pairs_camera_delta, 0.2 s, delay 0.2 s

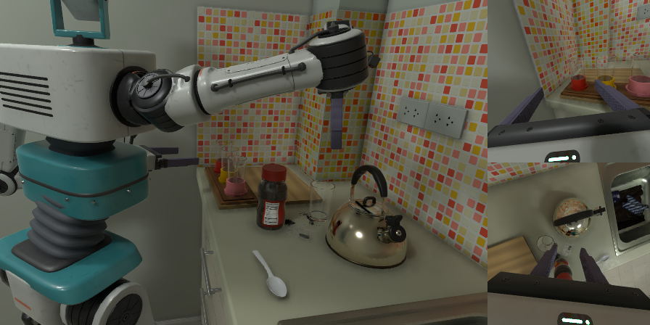R 229 -48 795, 2 99 13, -24 13 -96, 56. L -205 -24 1113, 76 -5 65, 64 28 -72, 128. Base. Camera 437, 5 -95 -32

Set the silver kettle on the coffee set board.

R: position x=+37 y=+10 z=-23 rotation rx=-1.1 ry=+28.2 rz=+3.6 | L: position x=+0 y=+0 z=+0 | base forward=+0 left=+0 turn_left=+0.0
